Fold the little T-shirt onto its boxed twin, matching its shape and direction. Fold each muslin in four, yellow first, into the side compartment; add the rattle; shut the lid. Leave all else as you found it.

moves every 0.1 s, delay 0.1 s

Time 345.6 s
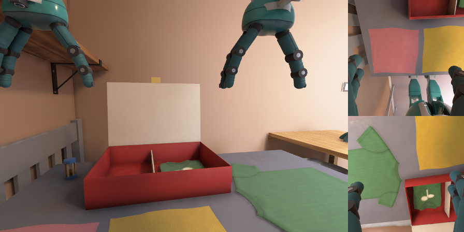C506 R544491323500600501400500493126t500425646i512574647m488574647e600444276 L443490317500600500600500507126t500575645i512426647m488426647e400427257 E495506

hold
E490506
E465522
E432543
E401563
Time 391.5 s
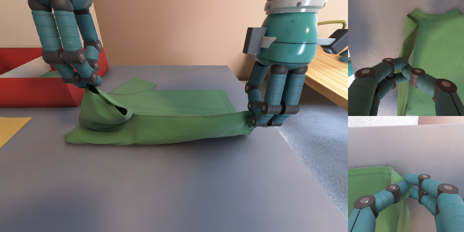C538 R537541302500599486500486401000t500496642i512506644m488506645e588436283 L468524305500600492500508600000t500502642i512494646m488498644e420420277 E500538

hold
L500500500
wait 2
R500501500499500500500 L500501502
R500502501498500500500 L500501506499500500500
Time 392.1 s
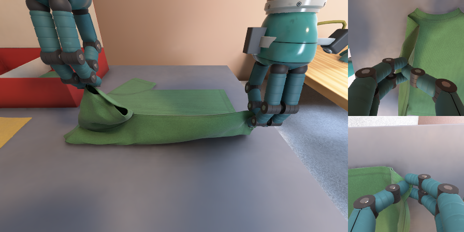C538 R537541301500599486500486401000t500496642i512506644m488506645e588436283 L468524305500600491500509600000t500502642i512494646m488498644e420420277 E500538

R500502501498500500500 L500502508498500500500
R500502501497500500500 L500503510497500500500
R500503501497500500500 L500503511497500500500
R500504501497500500500 L500504511497500500500
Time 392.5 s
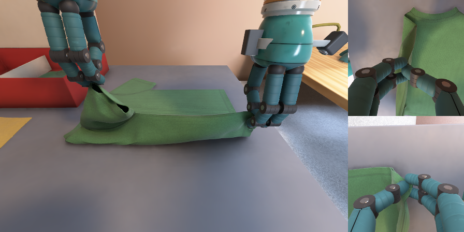C538 R537542302500598482500482402000t500496642i512506644m488506645e588438284 L468525309500599487500513599000t500502642i512494646m488498644e421424280 E500538

R500503501497500500500 L500505512497500500500
R500503501496500500500 L500506513497500500500
R499504502496500501500 L500506513497500500500
R499504503496500501500 L500506514497500500500
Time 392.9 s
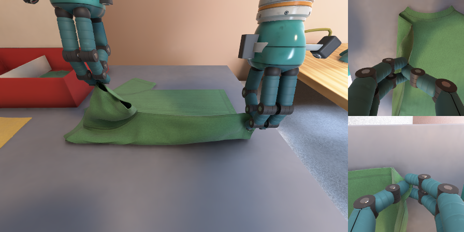C538 R537544302500597477500477403000t500496642i512506644m488506645e587441285 L468527314500598483500517598000t500502642i512494646m488498644e422429283 E500538

R500504503496500500500 L500507514496500500500
R500504503495500500500 L500508513496500500500
R500504503495500500500 L500510513496500500500
R500504505496500500500 L500510514496500500500
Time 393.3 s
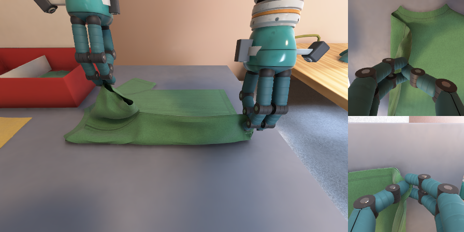C538 R537545304500595470500470405000t500496642i512506644m488506645e586445286 L468530320500597476500524597000t500502642i512494646m488498644e425436286 E500538

R500504505495500500500 L500511514496500500500
R500503506495500500500 L500512513495500500500
R500503507495500500500 L500513512495500500500
R500503507496500500500 L500513511496500500500
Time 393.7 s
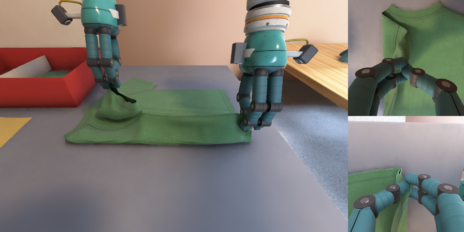C538 R537547306500593463500463407000t500496642i512506644m488506645e584450288 L469536326500595469500531595000t500502642i512494646m488498644e430446290 E500538

R499504506496500500500i500487494 L500513510497500500500
R500504506496500500500 L500513509497500500500
R500504507496500500500 L500513508497500501500
R500504507496500500500 L500513507497500501500
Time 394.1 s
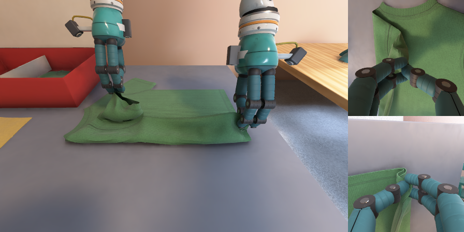C538 R537548309500590457500457410000t500496642i512506644m488506645e581454289 L468541330500593464500536593000t500502642i512494646m488498644e435455292 E500538

R500504506496500500500m500487494 L500512506498500500500
R500504506496500500500 L500512505498500500500
R500504506497500500500 L500511504498500500500
R499504505497500500500 L501510504
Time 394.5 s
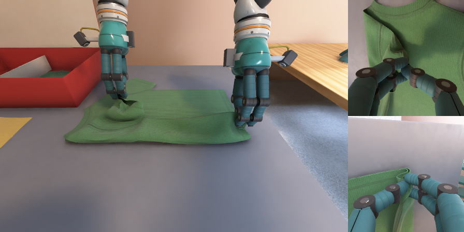C538 R537550311500588453500453412000t500496642i512506644m488506645e578459291 L469546332500592461500539592000t500501642i512495646m488498644e440463292 E500538

R500503505 L500509503499500500500
R500504505498500500500 L500509502499500500500
L500506501499500500500
hold
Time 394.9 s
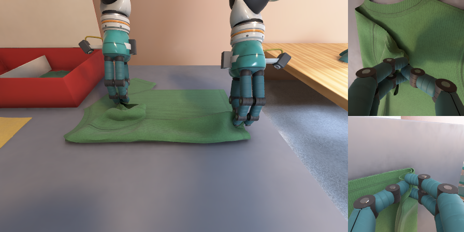C538 R537551313500587450500450413000t500496642i512506644m488506645e575462291 L469549333500591459500541591000t500501642i512495646m488498644e443468292 E500538

hold
R500500500 L500501500
hold
hold
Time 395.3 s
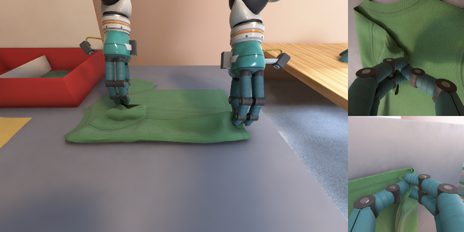C538 R537551313500587450500450413000t500496642i512506644m488506645e575462291 L469550333500591459500541591000t500501642i512495646m488498644e443469292 E500538

hold
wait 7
L500500499
R500501499 L500501498
R500501498501500500500 L500502497501500500500
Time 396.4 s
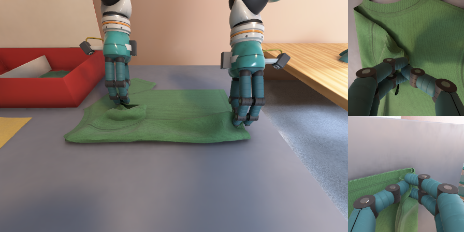C538 R537551313500587450500450413000t500496642i512506644m488506645e575462291 L469550333500591460500540591000t500501642i512495646m488498644e443468292 E500538

R500502497 L499502496
R500501497501500500500 L499502496502500500500
R500501497501500500500 L500502497
R500501498501500500500 L500501497501500500500
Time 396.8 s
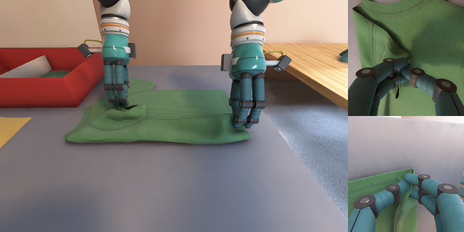C538 R537552312500588452500452412000t500496642i512506644m488506645e577461291 L468551331500592462500538592000t500501642i512495646m488498644e440465292 E500538

R500501499502500500500 L500501497501500500500t500486492
R500500500503500500500t500511494i500491496m500491496 L500501499502500500500t500491496i500510495m500507497
R500499501505500500500t500499500i500501500m500500499 L500501501503500500500t500503501i500501499m500498501
R500499501506500500500t500491503i500506502m500506502 L500500502504500500500t500512504i500493501m500490503
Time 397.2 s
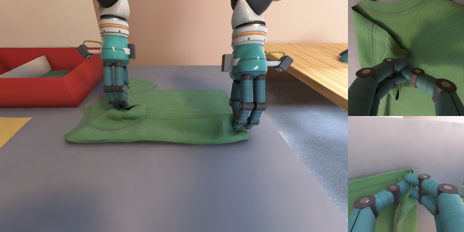C538 R537552312500590456500456410000t500495643i512506645m488507645e578459291 L468551331500593464500536593000t500501642i512498644m488496645e438463292 E500538

R500500501506501500500t500489503i500508502m500508502 L500499502504500500500i500490503m500492502
R500500502506500500500t500487503i500510502m500510502 L500499502504500500500t500512503i500488502m500490502
R500500502506500500500t500493501i500506501m500506501 L500500501504500500500t500505501i500495501m500495501
R500499502506500500500t500495500i500505500m500505500 L500500501504500500500t500507500i500493500m500493500
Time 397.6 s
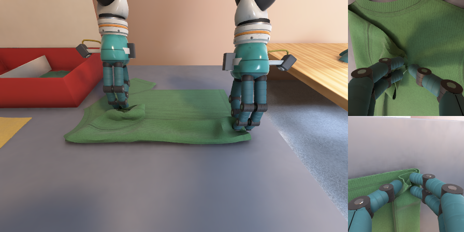C538 R537552313500593464500464407016t500483646i512516647m488516647e580456290 L468551332500595470500530595011t500515646i512487647m488487647e436460292 E500538

R501500502507500500500i500503500m500503500 L500500502504500500500t500503500i500497500m500497500
R500500502507500500500t500496500i500504500m500504500 L500500502504500500500t500506500i500494500m500494500
R500499501506500500500i500504500m500504500 L500500501504500500500t500503500i500496500m500497500
R500499501506500499500t500496500i500505500m500504500 L500500502504500500500t500506500i500494500m500494500
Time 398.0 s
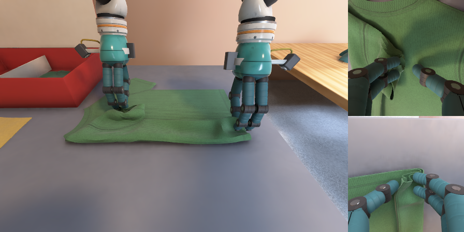C538 R537552314500596473500473404024t500479646i512520647m488520647e582452289 L468551332500597476500524597021t500520646i512481647m488481647e434457292 E500538

R500500502506500500500t500497500i500503500m500503500 L500500502504500500500
R500500503505500500500 L500500502503500500500
R500500504504500500500 L500500504503500500500e502495500
R500500505504500500500e498493500 L500499505503500500500
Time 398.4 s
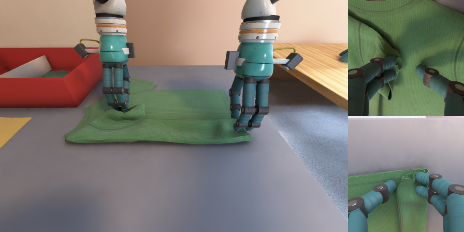C538 R537552315500598481500481402029t500476646i512523647m488523647e583450288 L468551334500598482500518598030t500524646i512477647m488477647e434455292 E500538

R500500505505500500500e498493499 L500499506503500500500
R500499506505500500500e499494499 L499500506504500500500
R500499508506500500500e500495499 L500499507505500500500
R500501507506500500500 L500501506504500500500
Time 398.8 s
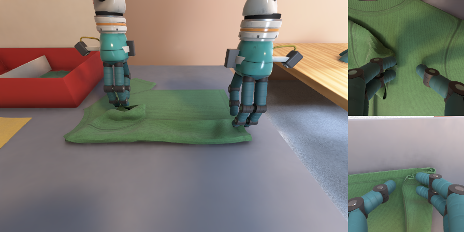C538 R537552318500599488500488401029t500476646i512523647m488523647e582447288 L468551336500599486500514599030t500524646i512477647m488477647e434454292 E500538

R500499509507500500500 L500498507505500500500
R500498510507500500500 L500497507505500500500
R500499509506500500500 L501498506504500500500
R500496509504500500500 L500496506503500500500
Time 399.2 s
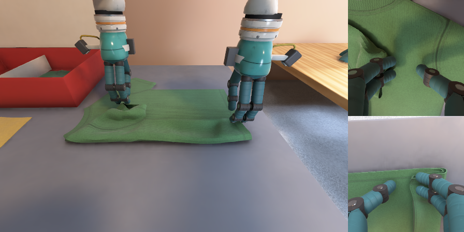C538 R537551322500600499500499400029t500476646i512523647m488523647e582445288 L468550340500600493500507600030t500524646i512477647m488477647e434452291 E500538

R500493511 L500492506503501500500
R500489511 L500488506503500500500
R500487509 L500487505502500500500
R500484509 L500487504502500500500
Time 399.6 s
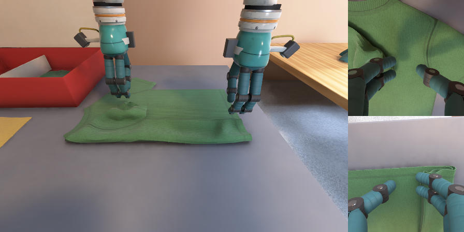C538 R537546327500600500500500400029t500476646i512523647m488523647e582444287 L468545342500600497500503600030t500524646i512477647m488477647e433449291 E500538

R500484508 L500487504502500500500
R501486508 L500488504502500500500
R500489506 L500491502
R499493503 L500494501
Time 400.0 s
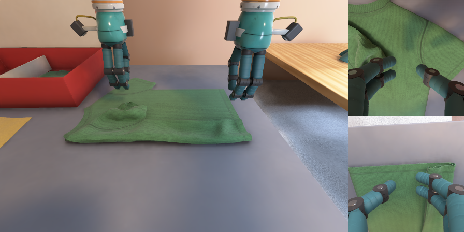C538 R537540330500600499500499400029t500476646i512523647m488523647e582442287 L468540343500600500500500600030t500524646i512477647m488477647e433445290 E500538

hold
hold
hold
R501499501 L500498501501500500500
R500498501e501498501 Le498496501
